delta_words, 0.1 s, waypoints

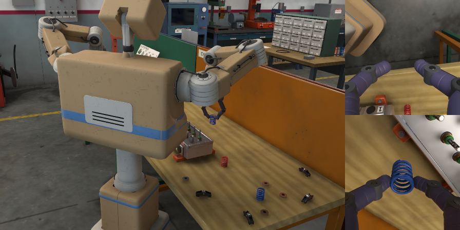R 207 562 1415, 6 98 18, -96 1 29, 25, tips 0 -22 146, 0 20 146. L -358 520 1549, 0 100 0, -34 0 94, 30, tips 0 23 146, 0 -23 147. Base. Camera 750, 1 37 93, 100 -3 0

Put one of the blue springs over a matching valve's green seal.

R left 69 up 16 away 45 ccw 3 close 15t500509497i500487496 L right 0 tipaway 0 open 1i500500500 B500500500
